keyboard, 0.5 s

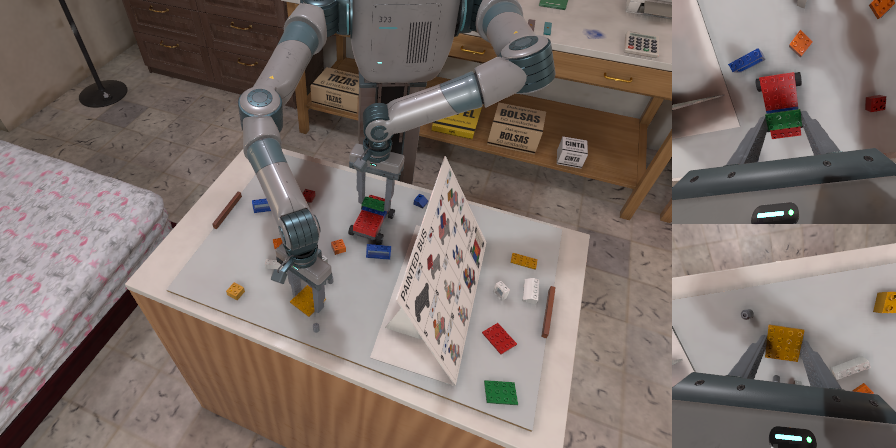R -90 993 634, 0 100 0, -77 0 64, 63. L 84 928 896, 0 100 0, -92 0 39, 63. Base. Camera 1876, -2 75 66, 100 2 0

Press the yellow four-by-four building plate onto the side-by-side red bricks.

R> r38 w1 x10 L> x10
